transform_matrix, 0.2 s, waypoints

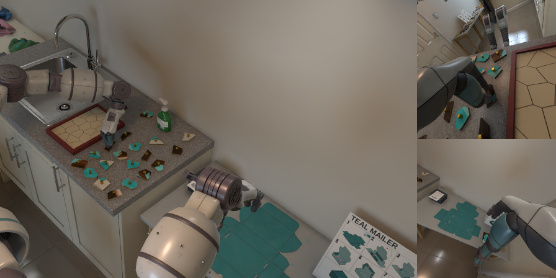R 605 -571 1354, 0 0 -100, 100 0 0, 119, tips 21 -14 152, 30 130 154, 6 130 155. L 753 269 940, 0 1 -100, 79 61 0, 0, tips 22 -42 153, 25 -71 155, 8 -55 90. Base. Camera -17 -980 2286, 57 49 -66, 71 -70 10
right matrix: 0.000 1.000 -0.002 0.605 1.000 0.000 0.000 -0.571 0.000 -0.002 -1.000 1.354; gripper: 0.119; thumb: 0.021 -0.014 0.152; index: 0.030 0.130 0.154; middle: 0.006 0.130 0.155
left matrix: -0.612 0.790 -0.004 0.753 0.790 0.612 0.011 0.269 0.011 0.004 -1.000 0.940; gripper: 0.000; thumb: 0.022 -0.042 0.153; index: 0.025 -0.071 0.155; middle: 0.008 -0.055 0.090
base: 0.000 0.000 0.000

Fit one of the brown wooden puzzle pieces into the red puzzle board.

right matrix: 0.000 1.000 -0.002 0.606 1.000 0.000 0.000 -0.571 0.000 -0.002 -1.000 1.355
left matrix: -0.612 0.791 -0.002 0.753 0.791 0.612 0.012 0.269 0.010 0.005 -1.000 0.948; thumb: 0.022 -0.047 0.152; index: 0.025 -0.067 0.155; middle: 0.008 -0.055 0.086
